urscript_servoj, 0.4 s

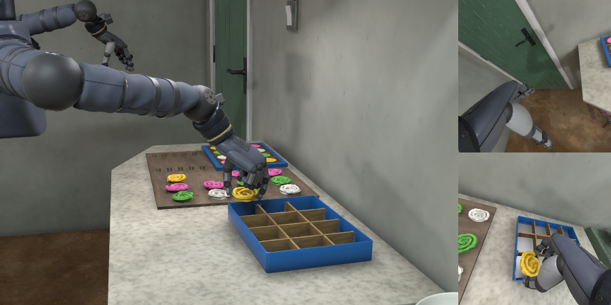R joints 92 78 -105 107 59 -55 74, 531 -414 74, 2 21 -98, 87 -49 -9, 33, tips 15 13 124, 15 76 125, 6 45 63, -10 43 56, -22 42 50. L joints 68 107 -48 126 79 -79 51, 380 479 265, 0 0 -100, -88 -48 0, 96, tips 15 12 123, 21 -106 124, 4 -106 125, -13 -107 122, -28 -104 102. Torso joints 641. Base. Camera 148 -1454 436, 31 92 -24, 95 -32 0
servoj([1.6043, 1.3685, -1.8290, 1.8698, 1.0319, -0.9579, 1.2961]) # right
rq_move(168) # right
set_thumb([0.015, 0.013, 0.124]) # right
set_index([0.015, 0.076, 0.125]) # right
set_middle([0.006, 0.045, 0.063]) # right
set_ring([-0.010, 0.043, 0.056]) # right
set_little([-0.022, 0.042, 0.050]) # right
servoj([1.1817, 1.8725, -0.8301, 2.1994, 1.3864, -1.3848, 0.8952]) # left
rq_move(0) # left
set_thumb([0.015, 0.012, 0.123]) # left
set_index([0.021, -0.106, 0.124]) # left
set_middle([0.004, -0.106, 0.125]) # left
set_ring([-0.013, -0.107, 0.122]) # left
set_little([-0.028, -0.104, 0.102]) # left
set_torso([0.641])
set_base([0.000, 0.000, 0.0000])

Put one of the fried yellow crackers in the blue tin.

servoj([1.5953, 1.3684, -1.8309, 1.8595, 1.0295, -0.9460, 1.2941]) # right
rq_move(209) # right
set_thumb([0.016, 0.025, 0.123]) # right
set_index([0.017, 0.064, 0.123]) # right
